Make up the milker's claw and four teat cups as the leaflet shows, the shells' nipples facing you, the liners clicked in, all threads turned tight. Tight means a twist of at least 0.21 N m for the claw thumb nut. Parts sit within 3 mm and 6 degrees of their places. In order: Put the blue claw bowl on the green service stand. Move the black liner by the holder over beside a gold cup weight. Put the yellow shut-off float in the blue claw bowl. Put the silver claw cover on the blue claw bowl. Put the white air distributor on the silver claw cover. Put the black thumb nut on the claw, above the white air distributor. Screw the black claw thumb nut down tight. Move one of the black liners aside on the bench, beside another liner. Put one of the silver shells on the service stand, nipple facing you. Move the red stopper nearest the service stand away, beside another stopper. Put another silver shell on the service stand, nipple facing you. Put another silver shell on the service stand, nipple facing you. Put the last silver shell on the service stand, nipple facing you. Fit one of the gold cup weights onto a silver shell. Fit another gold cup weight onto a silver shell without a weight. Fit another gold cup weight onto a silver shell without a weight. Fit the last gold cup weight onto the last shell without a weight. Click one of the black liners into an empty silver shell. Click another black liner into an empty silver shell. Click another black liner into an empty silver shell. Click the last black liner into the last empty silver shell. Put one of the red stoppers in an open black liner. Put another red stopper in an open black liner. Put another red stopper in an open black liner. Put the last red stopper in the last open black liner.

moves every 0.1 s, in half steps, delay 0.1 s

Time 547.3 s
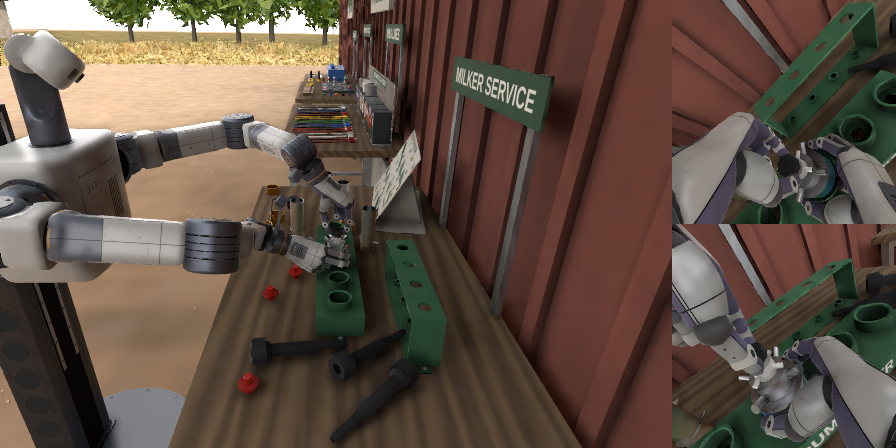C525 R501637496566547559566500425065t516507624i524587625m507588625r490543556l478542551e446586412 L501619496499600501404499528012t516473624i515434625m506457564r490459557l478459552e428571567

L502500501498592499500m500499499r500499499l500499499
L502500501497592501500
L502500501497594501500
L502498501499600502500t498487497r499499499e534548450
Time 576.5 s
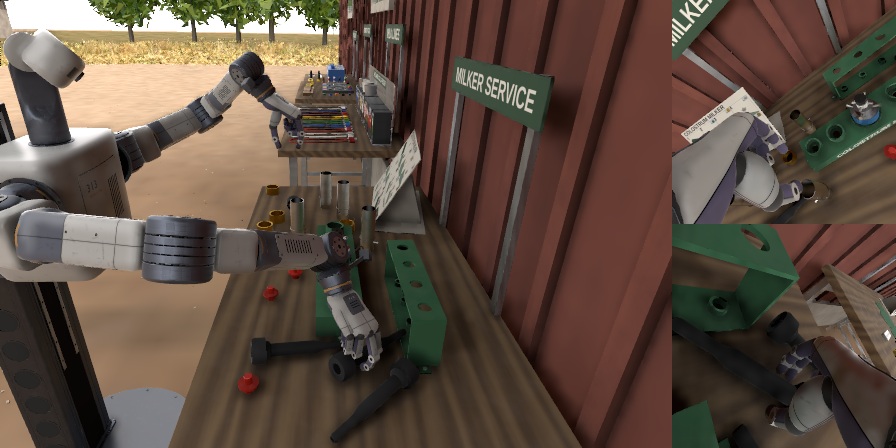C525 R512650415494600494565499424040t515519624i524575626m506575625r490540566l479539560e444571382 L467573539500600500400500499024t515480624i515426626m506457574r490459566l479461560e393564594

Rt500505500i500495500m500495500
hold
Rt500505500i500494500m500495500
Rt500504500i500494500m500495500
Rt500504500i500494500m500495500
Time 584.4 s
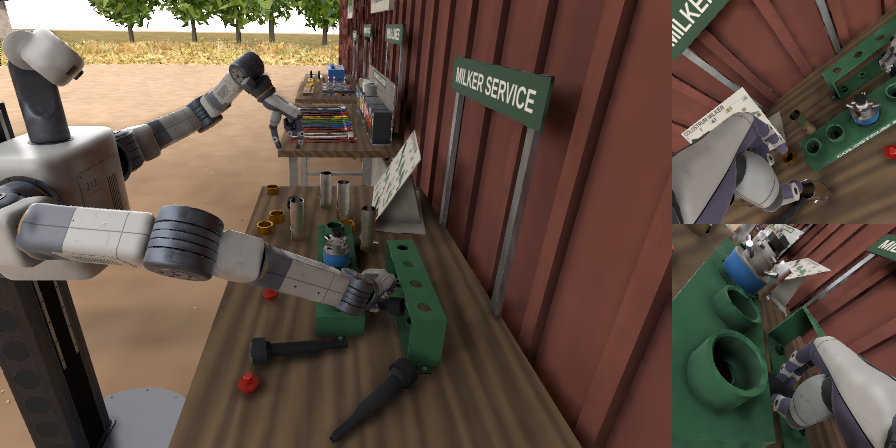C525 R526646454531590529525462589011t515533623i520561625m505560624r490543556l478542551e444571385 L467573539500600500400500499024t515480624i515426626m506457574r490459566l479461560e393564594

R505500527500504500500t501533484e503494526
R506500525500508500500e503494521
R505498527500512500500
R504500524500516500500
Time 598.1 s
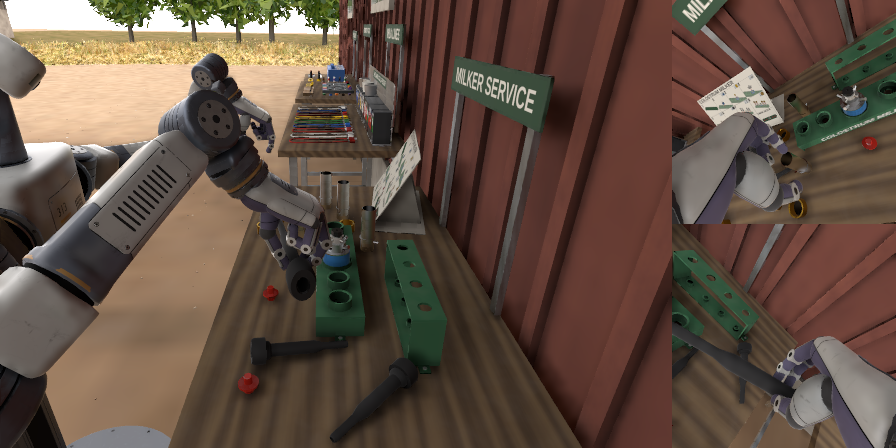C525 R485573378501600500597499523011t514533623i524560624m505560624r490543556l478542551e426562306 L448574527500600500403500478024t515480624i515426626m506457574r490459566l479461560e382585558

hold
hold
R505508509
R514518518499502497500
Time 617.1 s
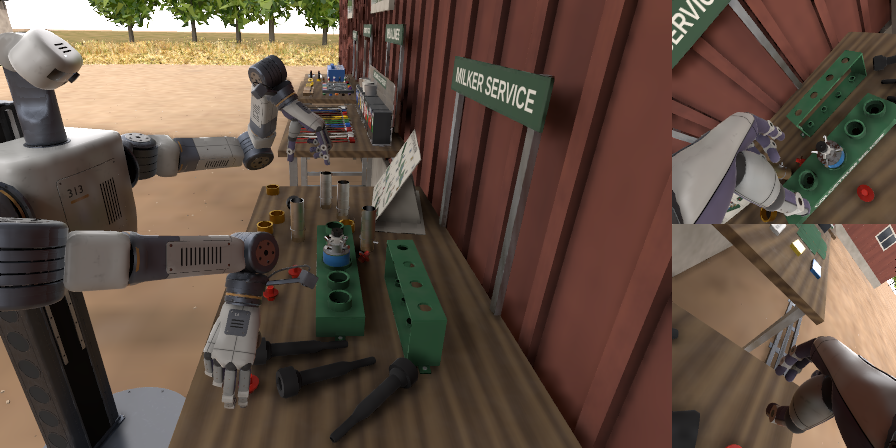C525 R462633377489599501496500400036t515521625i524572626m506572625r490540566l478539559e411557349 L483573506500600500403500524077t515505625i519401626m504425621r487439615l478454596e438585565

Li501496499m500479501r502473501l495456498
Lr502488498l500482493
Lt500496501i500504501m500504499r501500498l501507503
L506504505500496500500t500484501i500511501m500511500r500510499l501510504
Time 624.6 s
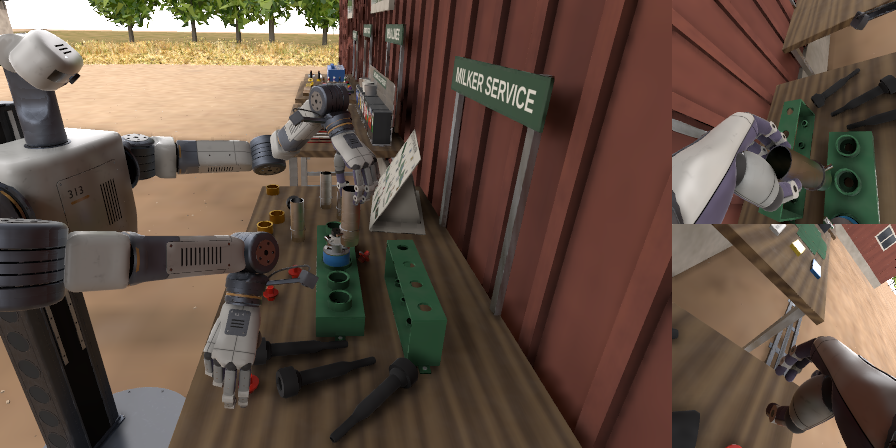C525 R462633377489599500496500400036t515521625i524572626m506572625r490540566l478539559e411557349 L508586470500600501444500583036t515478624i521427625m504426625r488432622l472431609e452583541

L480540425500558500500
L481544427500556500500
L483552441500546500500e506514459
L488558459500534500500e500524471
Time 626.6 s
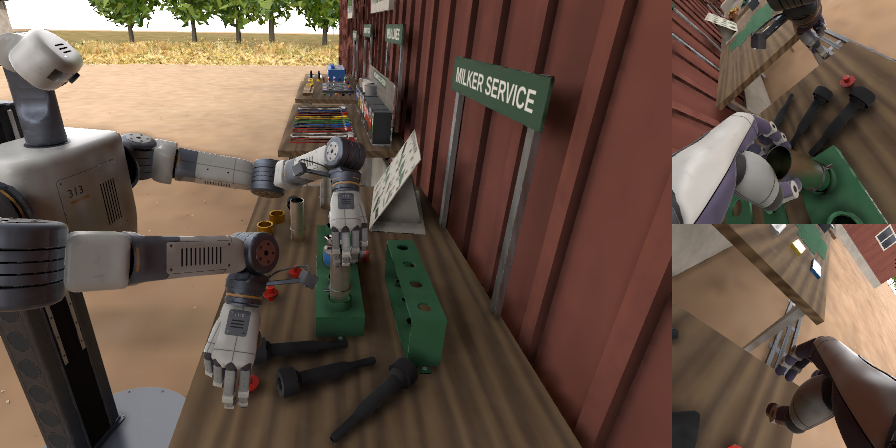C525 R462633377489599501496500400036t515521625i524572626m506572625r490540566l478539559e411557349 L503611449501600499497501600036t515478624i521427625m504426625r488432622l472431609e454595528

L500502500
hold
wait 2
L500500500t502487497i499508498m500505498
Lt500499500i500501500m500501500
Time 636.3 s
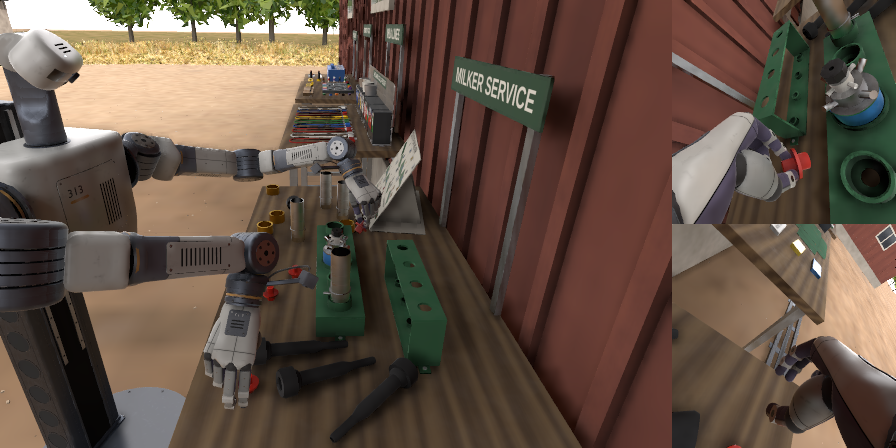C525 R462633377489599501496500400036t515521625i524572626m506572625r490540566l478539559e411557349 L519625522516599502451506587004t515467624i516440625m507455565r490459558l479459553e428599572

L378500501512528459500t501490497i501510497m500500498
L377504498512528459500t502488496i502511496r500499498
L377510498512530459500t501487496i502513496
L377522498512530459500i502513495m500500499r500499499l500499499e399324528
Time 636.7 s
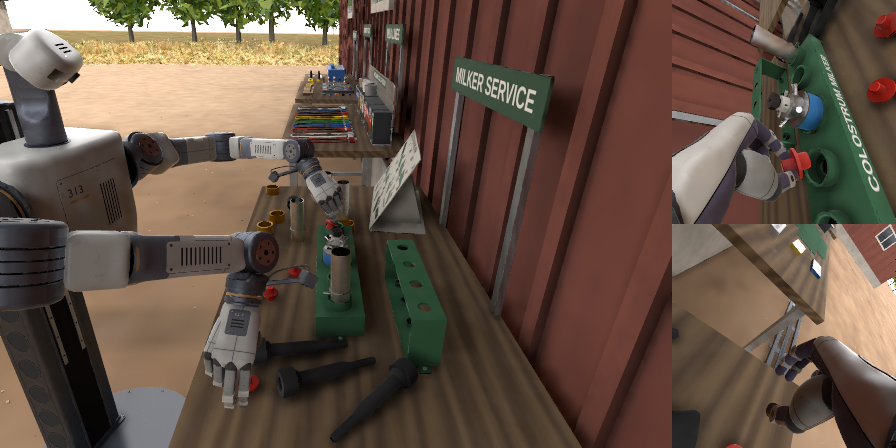C525 R462633377489599501496500400036t515521625i524572626m506572625r490540566l478539559e411557349 L496624523545589506471508595004t515466624i516440625m507455564r490458557l478459552e403586590

L394534499511526463500t501487496
L421544503508520468500
L438550504508518473500e488434488
L446554501507516477500t501489497i501510497e515442483
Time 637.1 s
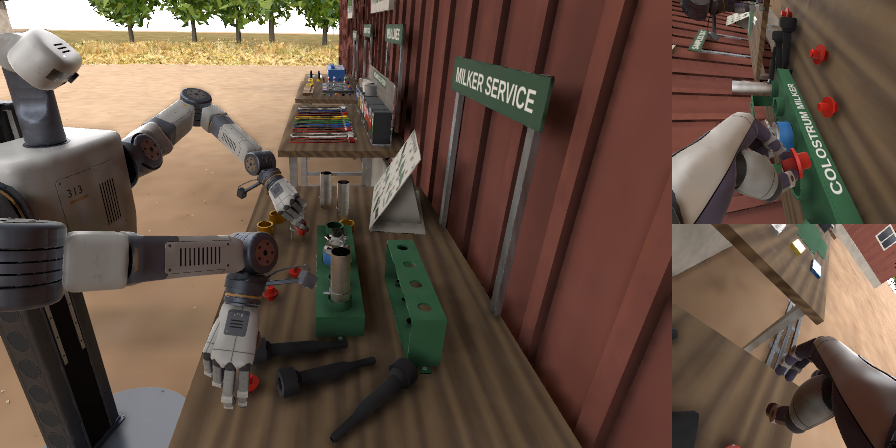C525 R461633377489599501496500400036t515521625i524572626m506572625r490540566l478539559e411557349 L476629522568573502491505600003t515466624i516441625m507455563r490457556l478458551e387557593

L449562501507516479500t501494498i501505498e529470485
L459566498507514481500i501505499m500500501l501501501e528510497
L478554501r500500501
L493538501502502496500t501494499m500500502
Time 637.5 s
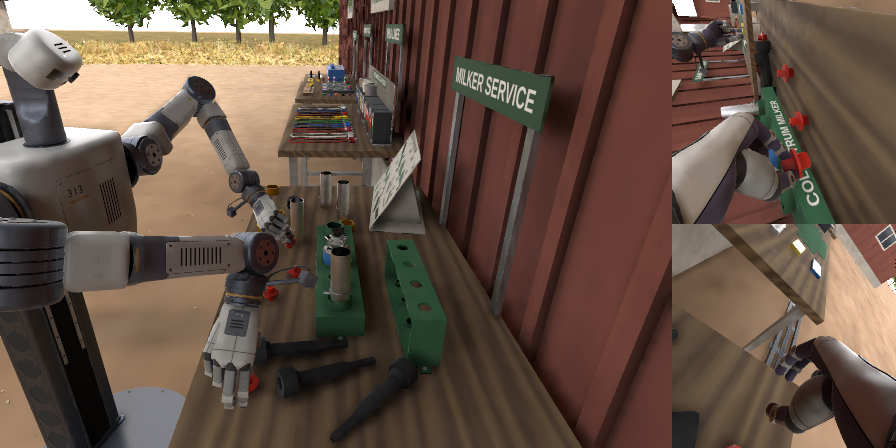C525 R462633377489599501496500400036t515521625i524572626m506572625r490540566l478539559e411557349 L466640522578562498503500600004t515467624i516440625m507455563r490457556l478458551e391551591

L498518499r500501501l500500501
L500506500
L500500500
hold
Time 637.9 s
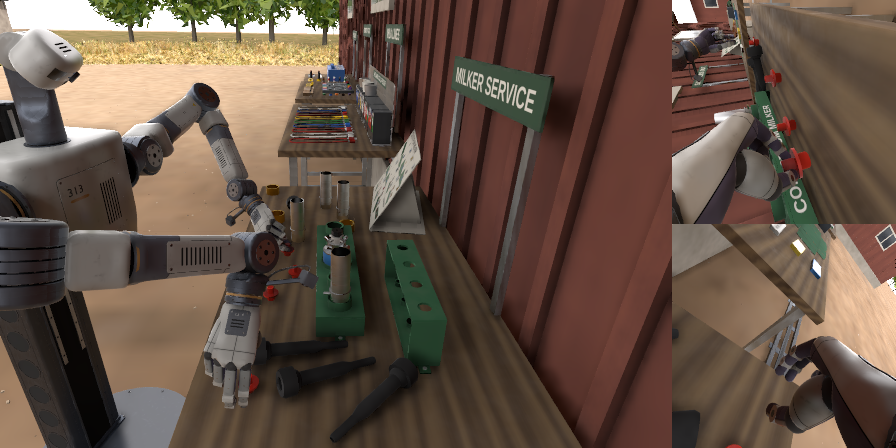C525 R462633377489599501496500400036t515521625i524572626m506572625r490540566l478539559e411557349 L465645522580560497504499600004t516466624i516440626m507455565r490458557l478459552e392555592

L500500500
L500502500
L500504500
L500508500
L500510500
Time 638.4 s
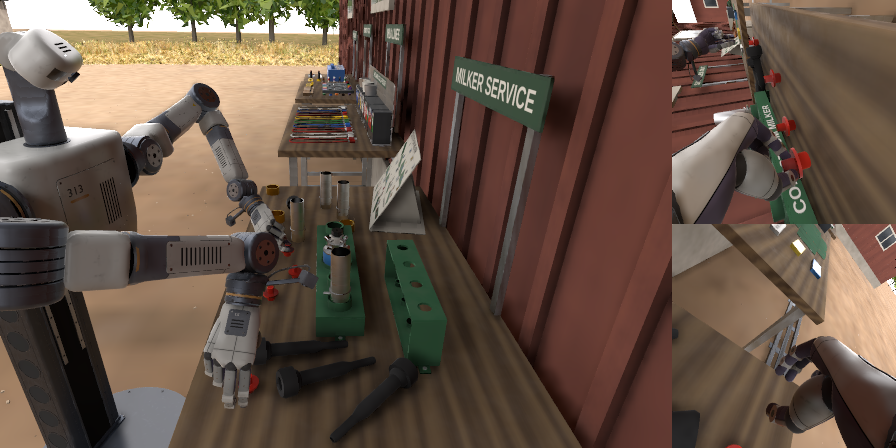C525 R462633377489599501496500400036t515521625i524572626m506572625r490540566l478539559e411557349 L465645522579561497504499600004t516466624i516440626m507455565r490458557l478459552e392556592

L500512500
L500512500
L500512500
L500512500
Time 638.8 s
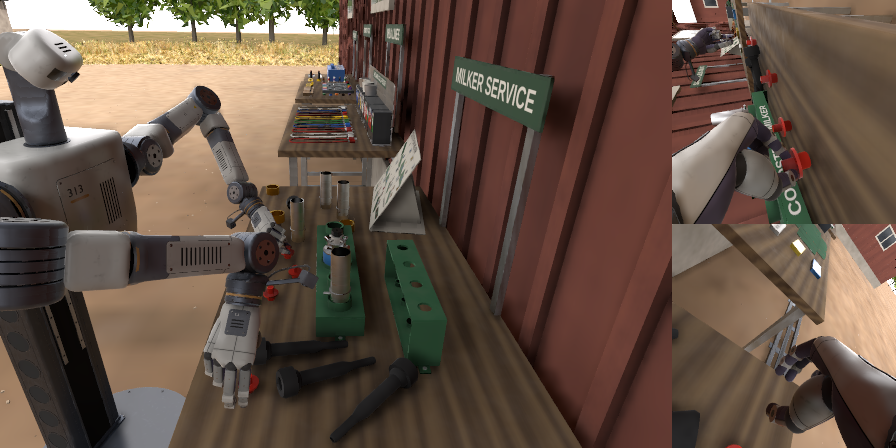C525 R462633377489599501496500400036t515521625i524572626m506572625r490540566l478539559e411557349 L465648522579561497504499600004t516466624i516440626m507455565r490458557l478459552e393558592

L500510500
L500508500
hold
Li501507498
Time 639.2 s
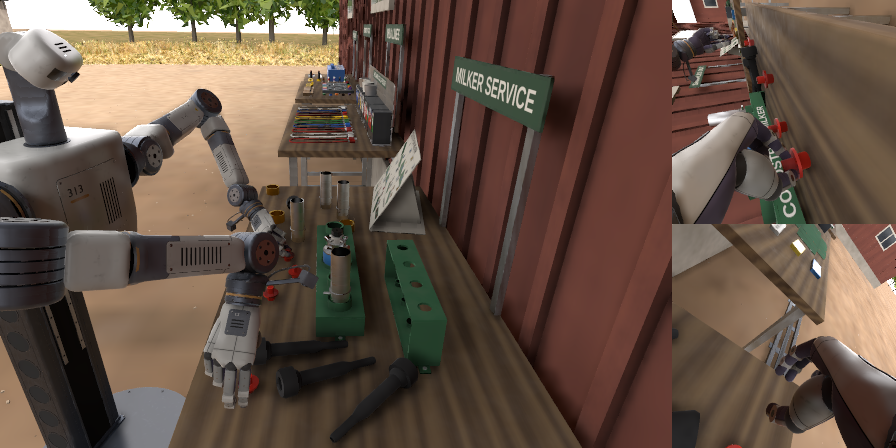C525 R462633377489599501496500400036t515521625i524572626m506572625r490540566l478539559e411557349 L465650522580561497504499600004t515466624i516440626m507455565r490458557l478459552e393560593

Lt501493497i501509497
Lt501492497m500500499r500499499l500500499
Lt501490497i502511497
Lt501493498i501507498
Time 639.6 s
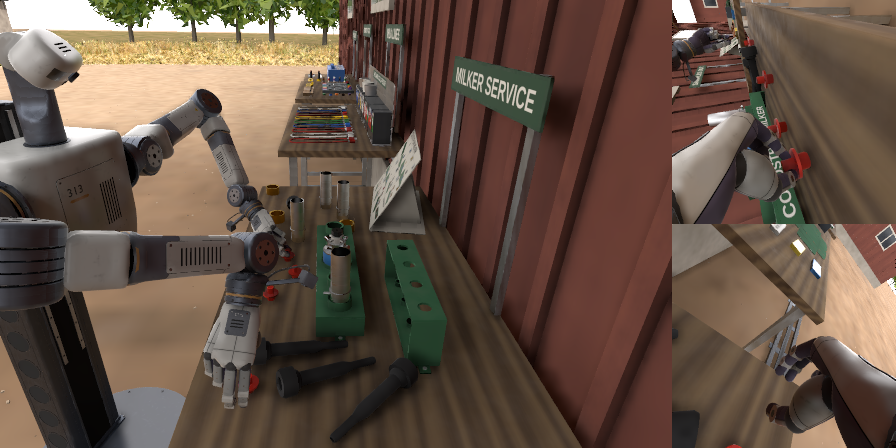C525 R462633377489599501496500400036t515521625i524572626m506572625r490540566l478539559e411557349 L465650522579561497504499600004t515467624i516440625m507455565r490458557l478459552e393560593

Lt500498500i500501500m500500501r500501500l500500501
L500500500t500502500i499498500m500500501r500501501
L500498500t500504500i499496500
L500496500t501506500i500494500m500500501r500500501
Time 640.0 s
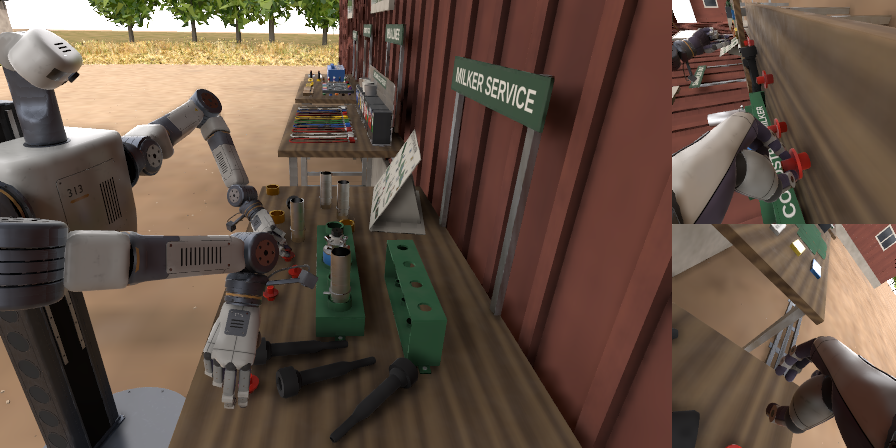C525 R462633377489599501496500400036t515521625i524572626m506572625r490540566l478539559e411557349 L465650522579561497504499600005t515467624i515439626m507455565r490458557l478459552e393560593

Lt500505500m500499503r500500503l500500502
Lm500501506r500501504l501502503
Ll501501503
Lm499500503
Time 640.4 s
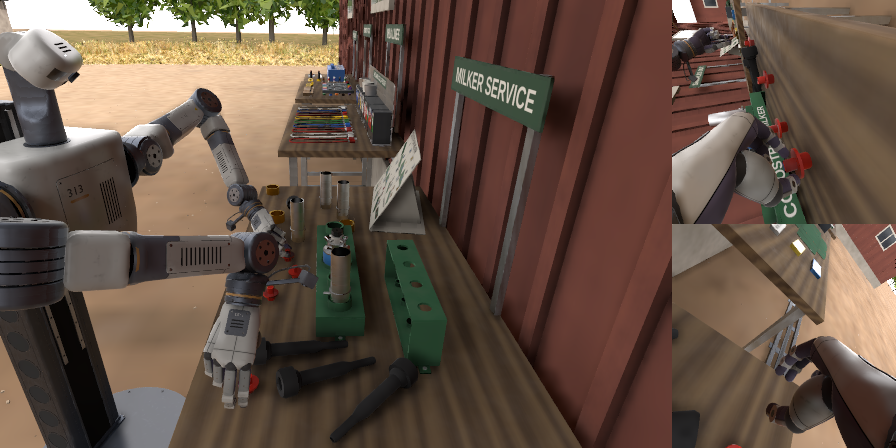C525 R462633377489599501496500400036t515521625i524572626m506572625r490540566l478539559e411557349 L465649522579561497504499600014t515473624i515433626m507455568r490458560l478459554e393559593

Lm499500502r500500502l500500502
Lm500500502
Lm500500502r500500502l500500502
L500494500m500500502r500500502
L500486500l500500502
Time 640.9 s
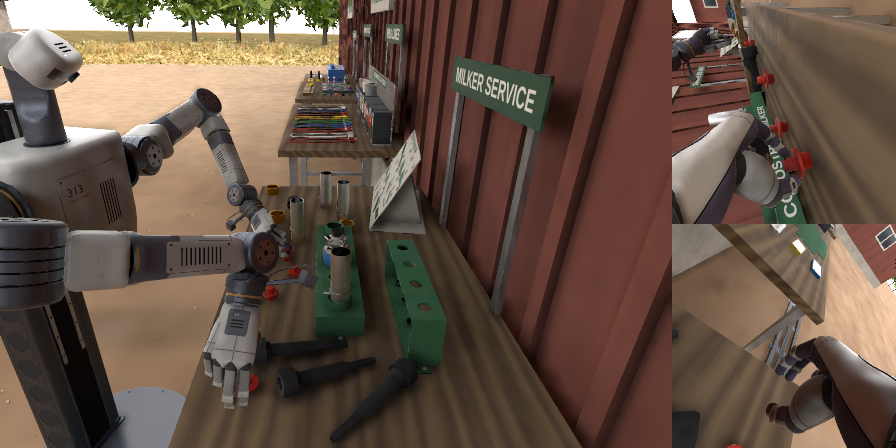C525 R462633377489599501496500400036t515521625i524572626m506572625r490540566l478539559e411557349 L465649522579561497504499600014t515473624i515433626m506456572r490459564l478460558e393559593

L500466500r500500502
L500448500m500500501
L500436500r500501501l501501501
L500434500
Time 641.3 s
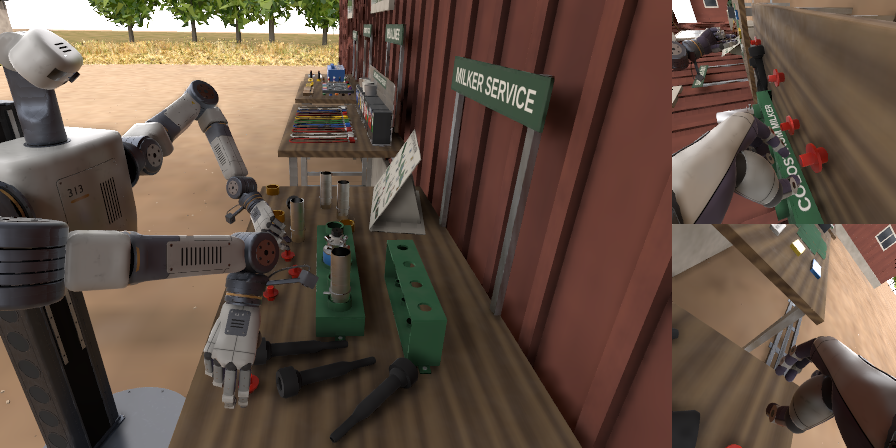C525 R462633377489599501496500400036t515521625i524572626m506572625r490540566l478539559e411557349 L465642523579561497504499600014t515473624i515433626m506456574r490459566l478460559e392553591

L500446500
L500464500
L500482500
hold
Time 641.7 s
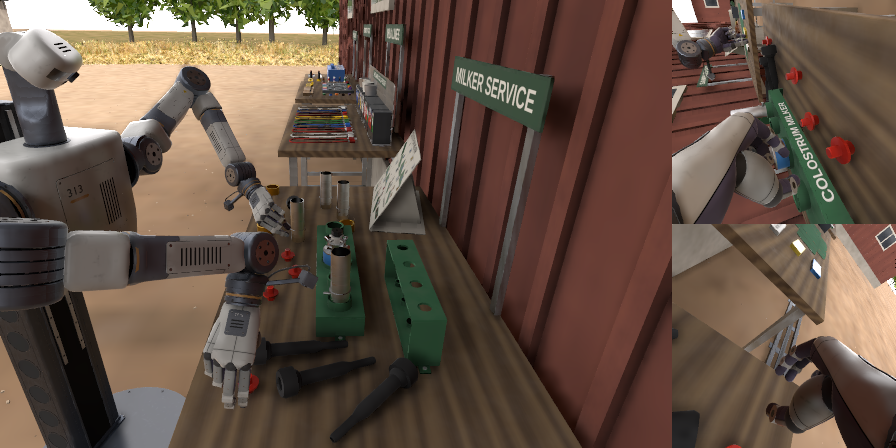C525 R462633377489599501496500400036t515521625i524572626m506572625r490540566l478539559e411557349 L465632522579561497504499600014t515473624i515433626m506456574r490460566l479461560e388543589

hold
L500490500
L500476500
L500456500
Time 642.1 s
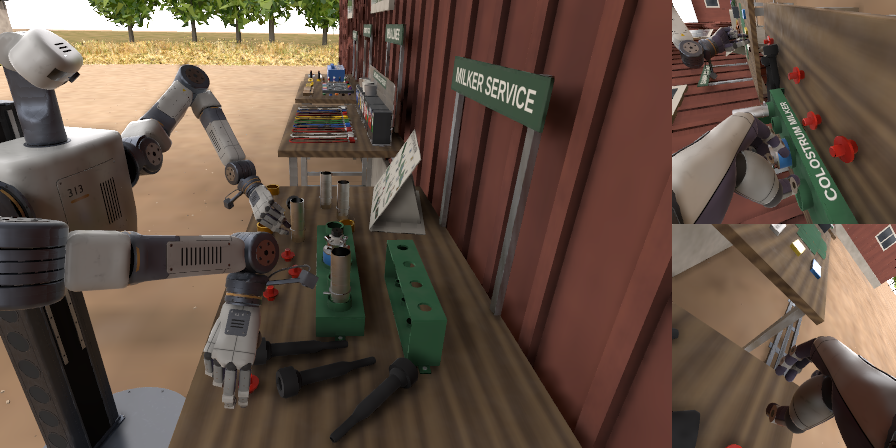C525 R462633377489599500496500400036t515521625i524572626m506572625r490540566l478539559e411557349 L465630523579561497504500600014t515473624i515433626m506456574r490460566l479461560e387542588

L500444500
L500450500
L500466500
L500482500
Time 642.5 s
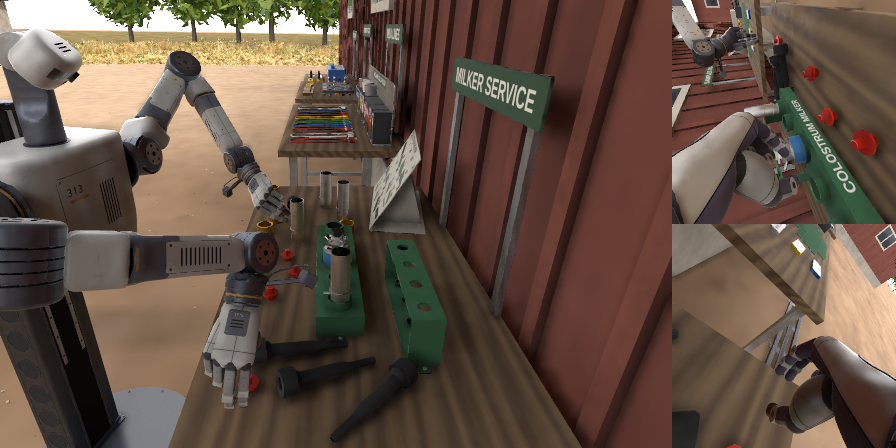C525 R462633377489599501496500400036t515521625i524572626m506572625r490540566l478539559e411557349 L465620522579561498504499600014t515473624i515433626m506456574r490460566l479461560e384532584

hold
hold
hold
Lt500501501i500498500m500500501
Lt500509502i500489502m499499509r500501505l500500501
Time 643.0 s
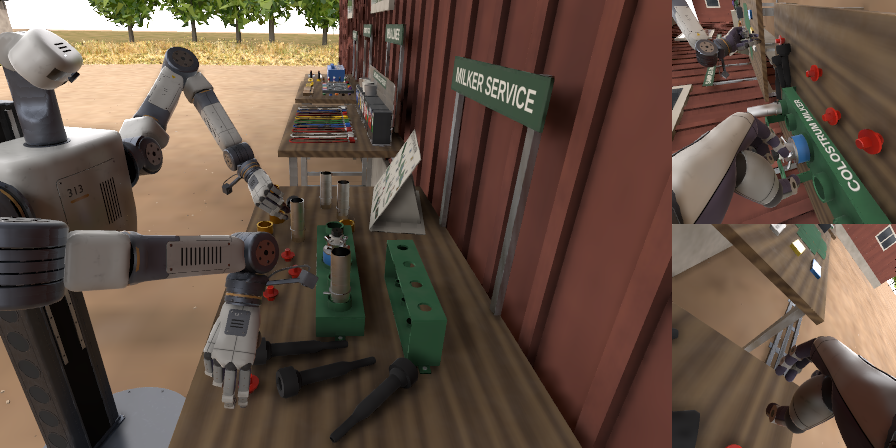C525 R462633377489599501496500400036t515521625i524572626m506572625r490540566l478539559e411557349 L465619522579561497504499600014t515473624i515433626m506456574r490460566l479461560e383529582

Lt500522502i500475501m498486535r499498525l501503513
Lt500532499i503469499m498464547r497473550l499491537
Lt500530497i503474497m499443539r496445550l493459546
Li505485497m500456518r498437528l491437529
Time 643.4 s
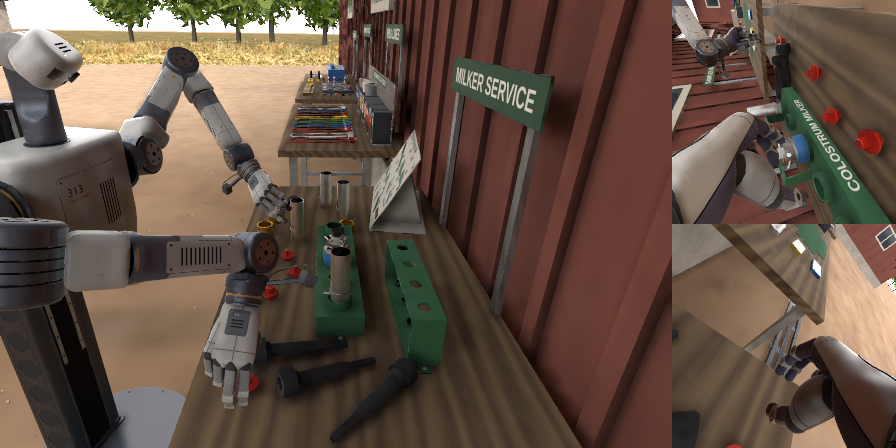C525 R462633377489599501496500400036t515521625i524572626m506572625r490540566l478539559e411557349 L465619523579561497504499600065t515499626i517404627m504435617r488450606l479461587e383529582

Lm500474502r500462506l494448507
Lm500488499r501480498l499471494
Ll501489495
L503500499
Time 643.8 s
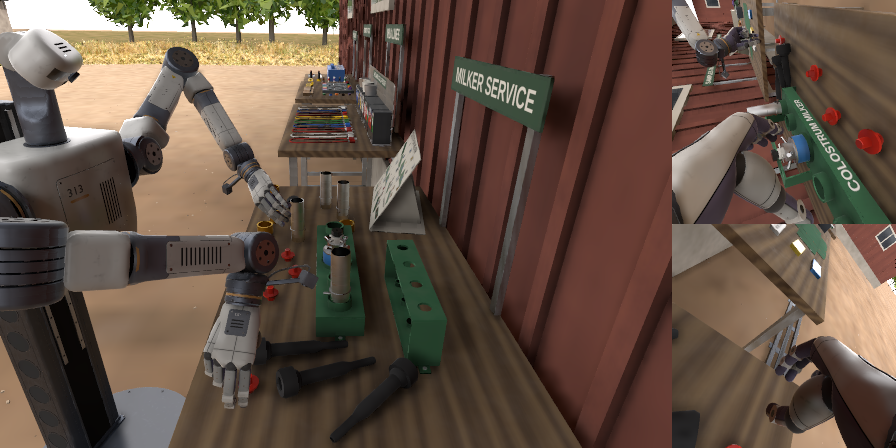C525 R462633377489599501496500400036t515521625i524572626m506572625r490540566l478539559e411557349 L465619522579561497504499600096t515512623i521394624m504396625r487396622l472399604e383529582

L508498502501500498500l500498499
L522496506504500497500
L538492509504498495500e502526514
L554486512507496494500e502542525
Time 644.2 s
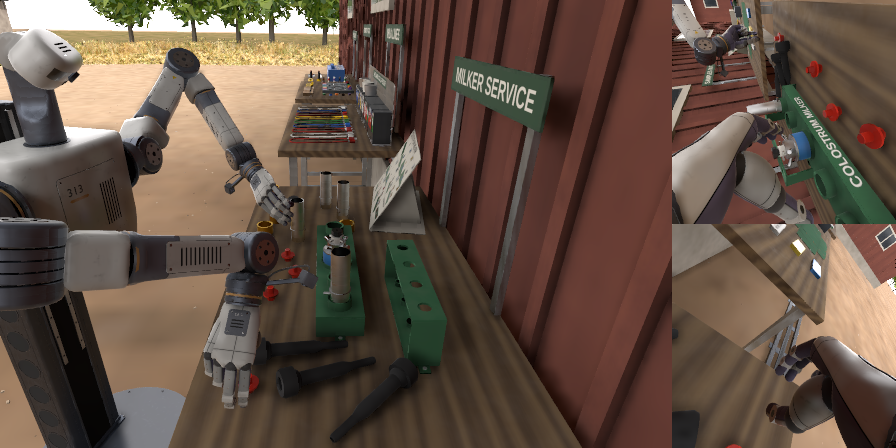C525 R462633377489599501496500400036t515521625i524572626m506572625r490540566l478539559e411557349 L468618523580560498504498600096t515512623i521394624m504394625r488393622l472396602e384530582

L570476520509492491500e503552528
L588464530508488488500e506558529
L601450538507480485500e511572529
L613432551505472485500e515580529
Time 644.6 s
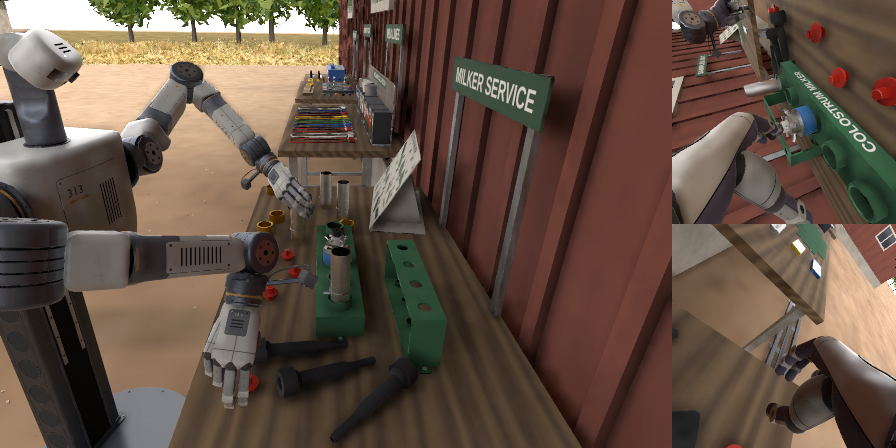C525 R462633377489599501496500400036t515521625i524572626m506572625r490540566l478539559e411557349 L483613528584554507497493600096t515512623i521394624m504394625r488393622l472396602e385539588

L620416565503464484500e520592529
L616402583497456483500e527596522
L609388602489444482500e533602515
L596384622479436484500e540608508
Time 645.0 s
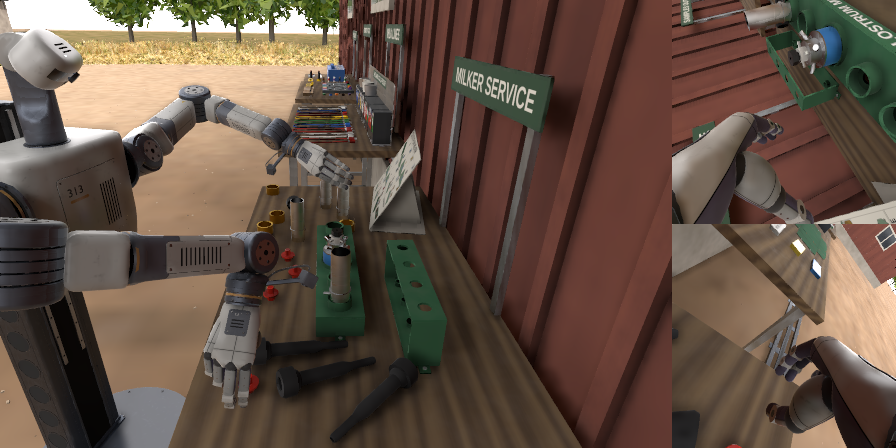C525 R462633377489599501496500400036t515521625i524572626m506572625r490540566l478539559e411557349 L506595543584545530469494595096t515512623i521394624m504394625r488393622l472396602e389556593

L575394637470432488500e547604498
L553410646461428493500e555596486
L529438650450426499500e559594477
L509470646443428504500e560586471
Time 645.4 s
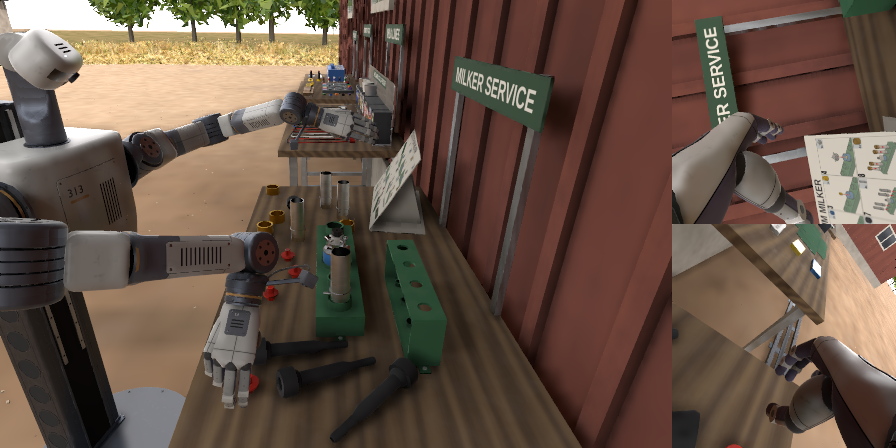C525 R462633377489599501496500400036t515521625i524572626m506572625r490540566l478539559e411557349 L520575572566551556429517568096t515512623i521394624m504394625r488393622l472396602e398577593

L492506635436432510500e559582463
L482534611434436513500e561572458
L476558584433444520500e559562455
L476574555434452522500e558552452
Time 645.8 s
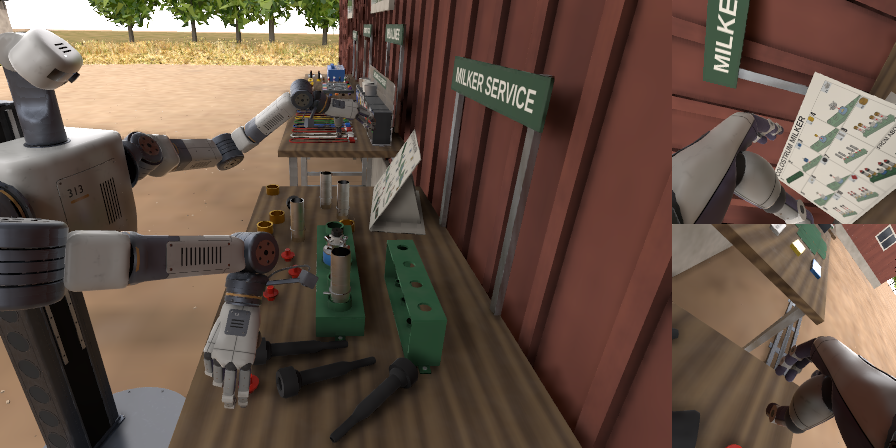C525 R462633377489599500496500400036t515521625i524572626m506572625r490540566l478539559e411557349 L516578598535580549406530518096t515512623i521394624m504394625r488393622l472396602e410593586

L478580529440460525500e553542452
L478578510446466526500e545534455
L480568495453474525500e538524460
L486556487462482520500e530518468
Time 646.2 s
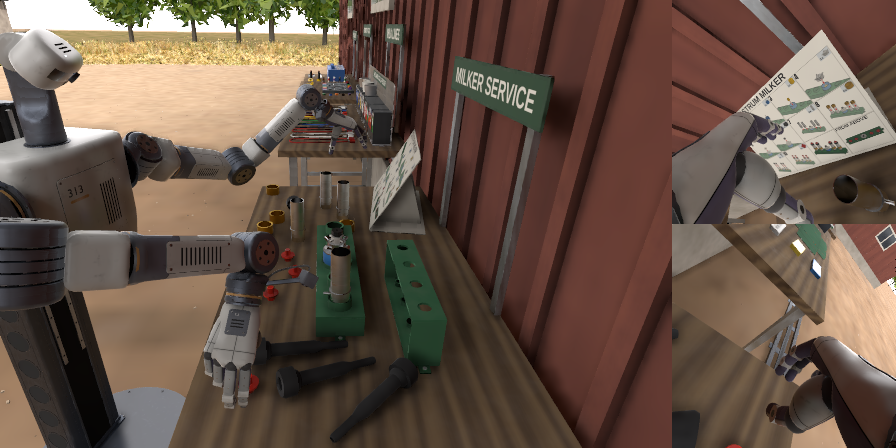C525 R462633377489599501496500400036t515521625i524572626m506572625r490540566l478539559e411557349 L511595602510598517403514481096t515512623i521394624m504394625r488393622l472396602e421602577

L491542487473488516500e523512475
L494526489484492510500e514508484
L496510494493496506500
hold
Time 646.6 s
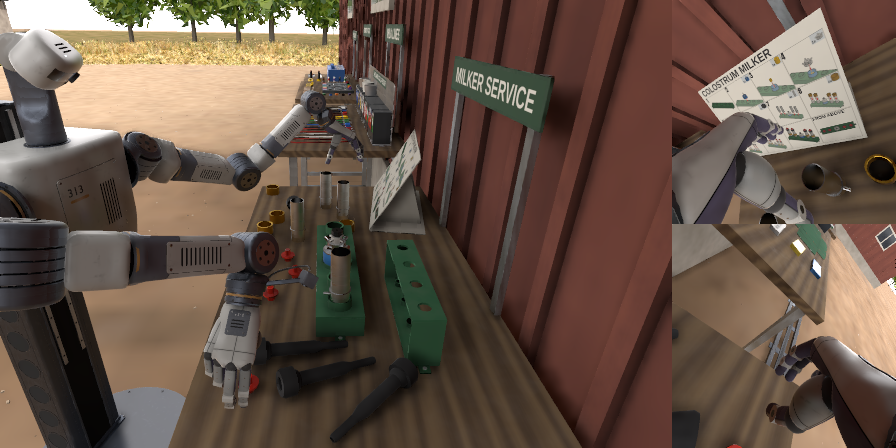C525 R462633377489599501496500400036t515521625i524572626m506572625r490540566l478539559e411557349 L509603599500600500404500472096t515512623i521394624m504394625r488393622l472396602e425605571

L500500500
hold
hold
L500512500t500492501i500507501m500508500r500509500l500506503
L500526500t500488501i500512501m500512500r500512500l500509505
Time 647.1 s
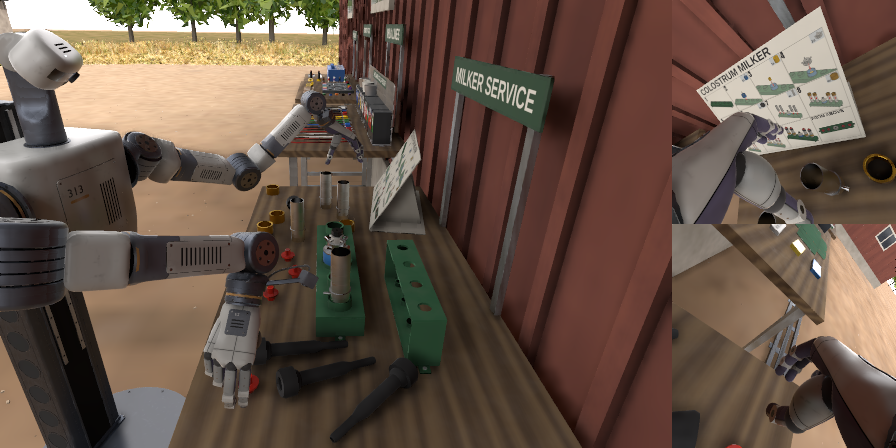C525 R462633377489599501496500400036t515521625i524572626m506572625r490540566l478539559e411557349 L508603599500600500404500472096t515512623i521395624m504394625r488393622l472396602e426605571

L500548500t500485501i500514501m500512500r500511500
L500562500t500487500i500512500m500512500r500511500l501506503
L500558500t500489500i500511500m500512500r500511500l501509503
L500540500t500496500i500501500m500501500r500508500
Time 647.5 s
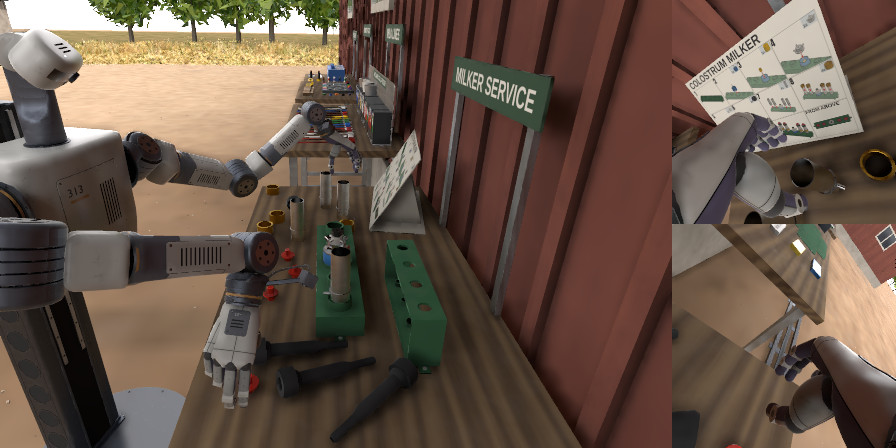C525 R462633377489599501496500400036t515521625i524572626m506572625r490540566l478539559e411557349 L508613599500600500404500472069t515495624i521412626m504410625r488409622l472406607e423610571

L500518500t500491500i500504500m500502500r500506500l500507501
Lt500498500i500501500m500501500
L500500500t500493500i500505500m500504500
Lt500501500i500502500m500504500
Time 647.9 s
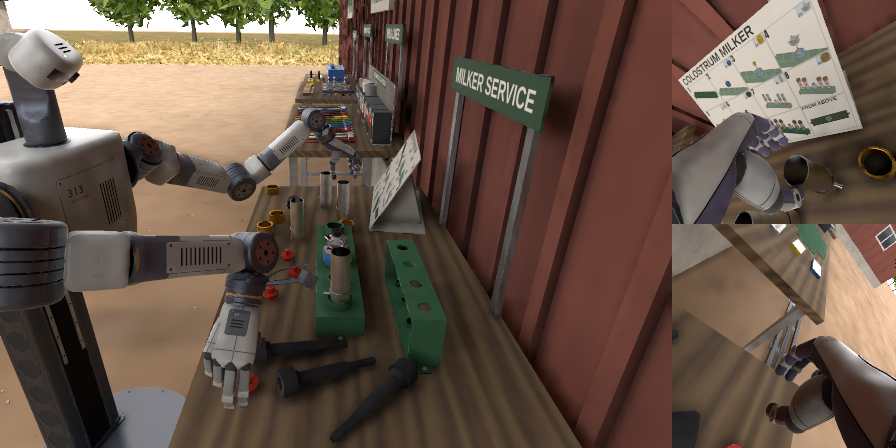C525 R462633377489599501496500400036t515521625i524572626m506572625r490540566l478539559e411557349 L508616599500600500404500472058t515488624i521416626m504414625r488416622l473414609e421613570

Lt500496500i500502500m500501500
L498506499t500503500i500500499m500502500
L498518499500498500500
L498532499500496500500i500499500
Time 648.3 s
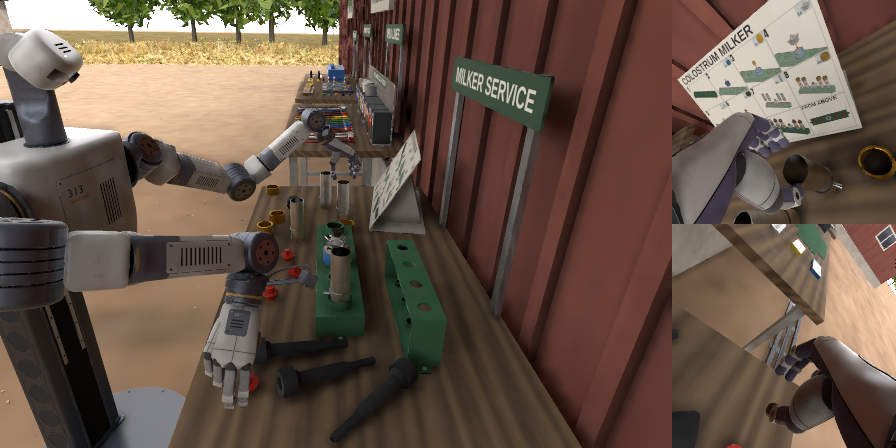C525 R462633377489599501496500400036t515521625i524572626m506572625r490540566l478539559e411557349 L508617599500600500404500472055t515487624i521418625m504417625r488417622l472414609e421613570

L500542500
L500542500
L500534500
L500522500
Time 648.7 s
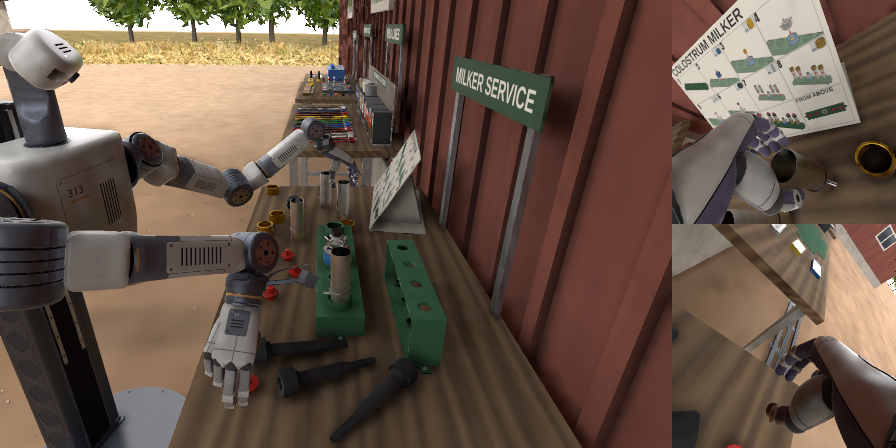C525 R462633377489599501496500400036t515521625i524572626m506572625r490540566l478539559e411557349 L508625599500600500404500471057t515489624i521417625m504417625r488417622l472414609e419618569

hold
L500502500500498500500
hold
L500500500t500488500i500512500m500512500r500512500l500513500
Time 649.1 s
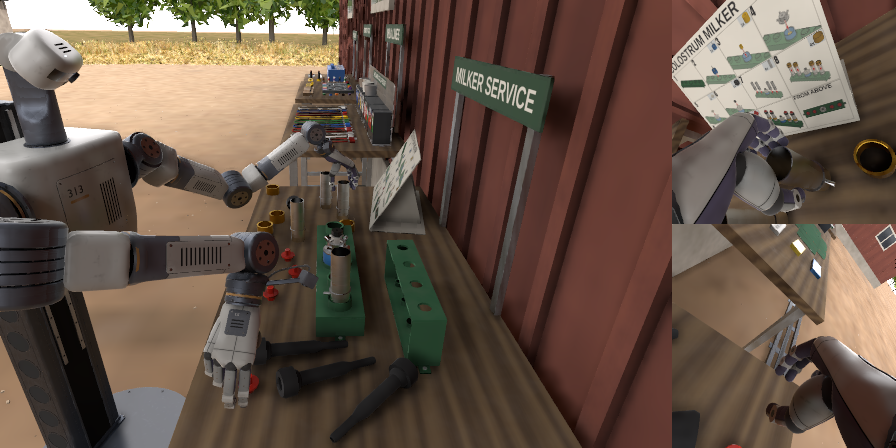C525 R462633377489599501496500400036t515521625i524572626m506572625r490540566l478539559e411557349 L508627599500600500405500470057t515489624i521417625m504417625r488417622l472414609e418619569

hold
Lt500489500i500512500m500512500r500512500l500512500
Lt500501500m500502500l500505500
Lt501491498i500505499m500503499r500504500l500503500
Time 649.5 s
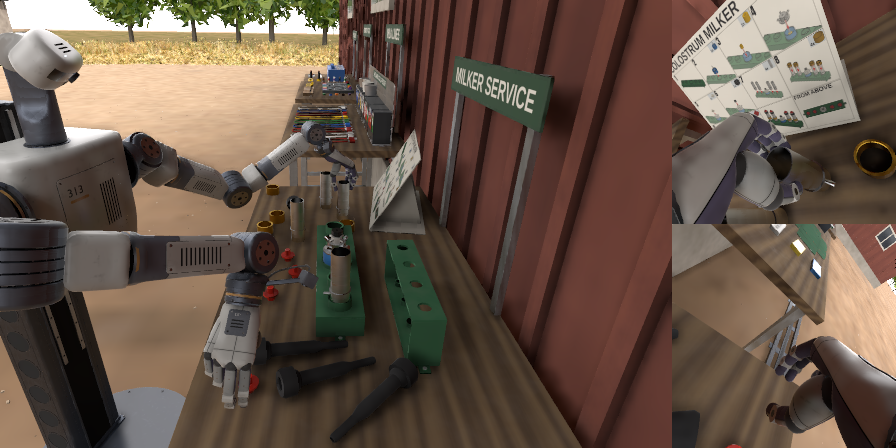C525 R462633377489599501496500400036t515521625i524572626m506572625r490540566l478539559e411557349 L508627599500600500405500470039t515481625i521427626m504427626r488429622l472428609e418619569

Lt502479495i500509498m500505498
Lt503470491i500513496m500507497
Lt502472492m500508497
Lt502472492i499517496m500511497r500503500l500503500
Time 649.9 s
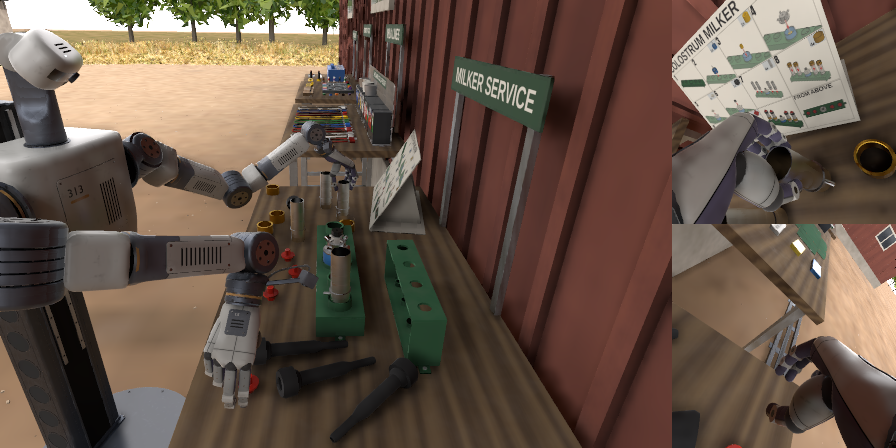C525 R462633377489599501496500400036t515521625i524572626m506572625r490540566l478539559e411557349 L508627599500600500405500470036t516478624i521427625m504427626r488432622l472430609e418619569

Lt501474493
hold
hold
hold
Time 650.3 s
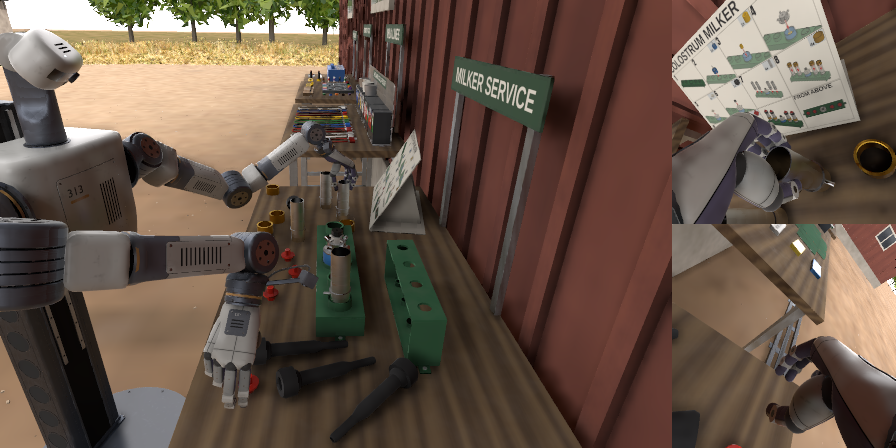C525 R462633377489599501496500400036t515521625i524572626m506572625r490540566l478539559e411557349 L508627599500600500405500470036t515479624i521428626m504427626r488435622l472433609e418619569

L500488500
L500470500
L499440497
L500414491500504500500
L498402471500510500500
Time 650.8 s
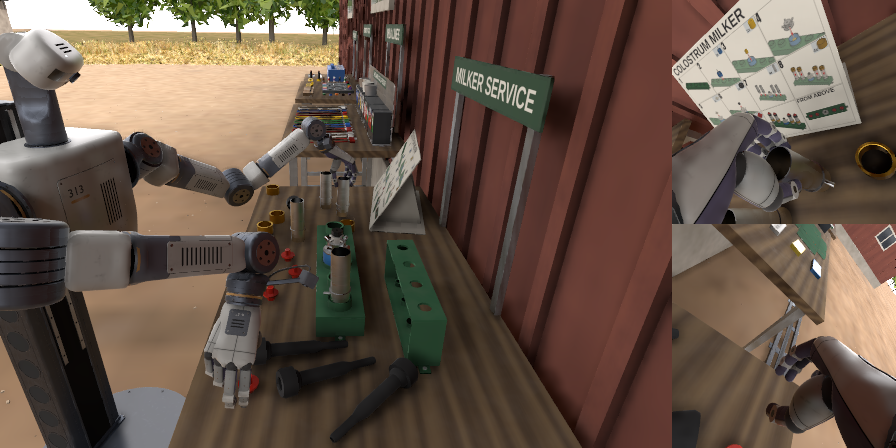C525 R462633377489599500496500400036t515521625i524572626m506572625r490540566l478539559e411557349 L508622599500600500405500470036t515479624i521428626m504427626r488435622l472433609e420616569

L497400450500516500500
L495404434500520500500
L496402432500522500500
L495402431500524500500
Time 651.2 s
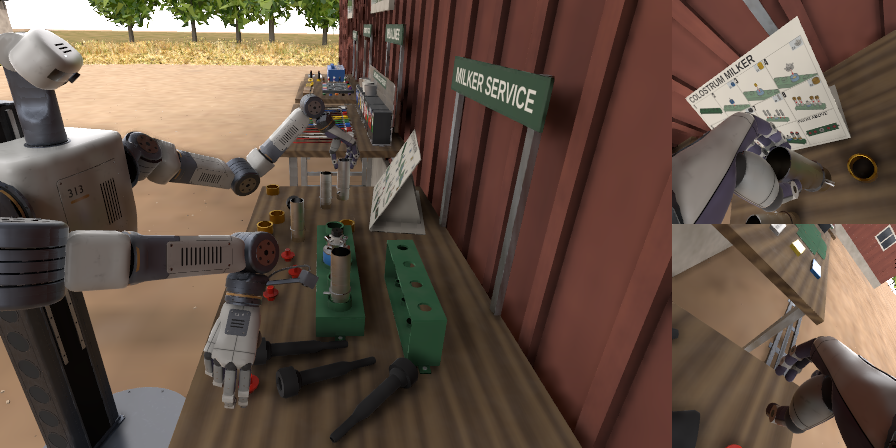C525 R462633377489599500496500400036t515521625i524572626m506572625r490540566l478539559e411557349 L508602590500600500402500479036t515479624i521428626m504427626r488435622l472433609e426608570

L495404431498522499500
L496408428498522499500e533448487
L497412421500524500500e521442499
L495426412500524500500e513442506
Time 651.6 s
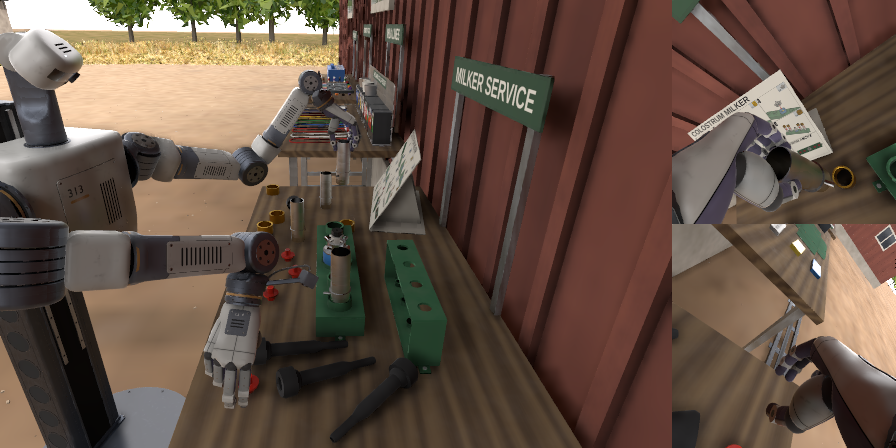C525 R462633377489599500496500400036t515521625i524572626m506572625r490540566l478539559e411557349 L507583576500600500400500495036t515479624i521428626m504427626r488435622l472433609e433598567

L495440403500524500500e506452507
L494458394498524499500e504458506
L494474389498524499500e503468504
L495488383498522499500e504474500
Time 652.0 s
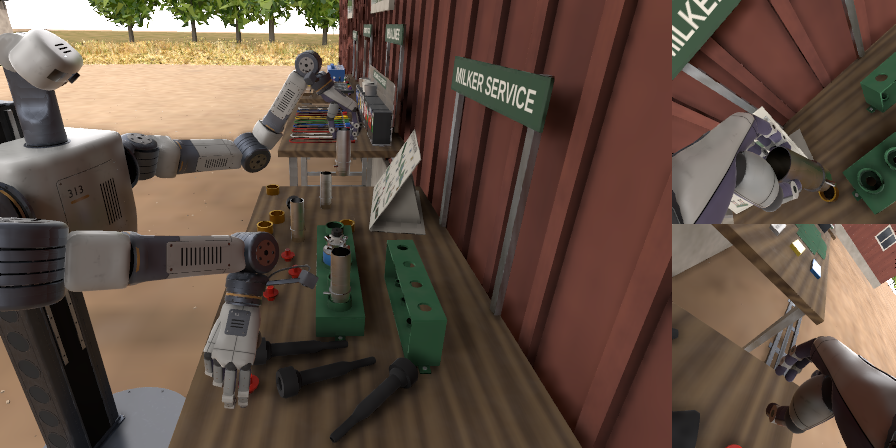C525 R462633377489599500496500400036t515521625i524572626m506572625r490540566l478539559e411557349 L506571557500600501401500512036t515479624i521428626m504427626r488435622l472433609e435587569

L494498380497522501500e505476498
L494500380497522501500e511476492
L495500383498522499500e517480483
L496502381498522499500e524490472
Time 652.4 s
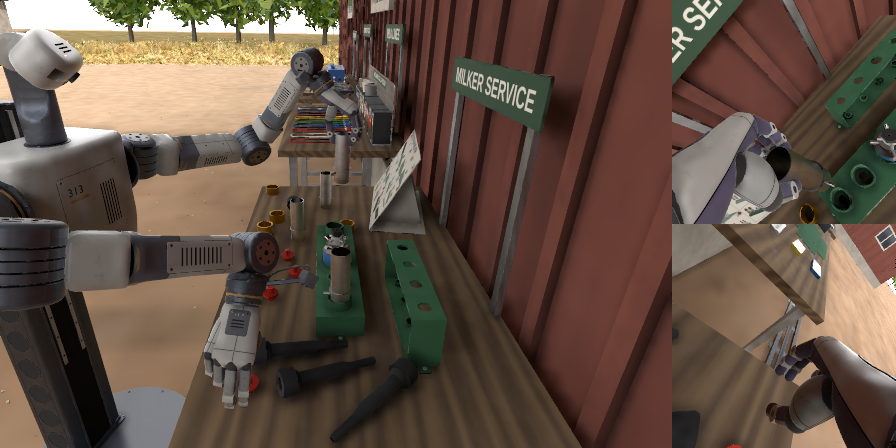C525 R462633377489599500496500400036t515521625i524572626m506572625r490540566l478539559e411557349 L505569533500600501404500527036t515479624i521428626m504427626r488435622l472433609e436582568

L495506383498522499500
L494516385499524502500
L494526389500524500500
L493540391500524500500
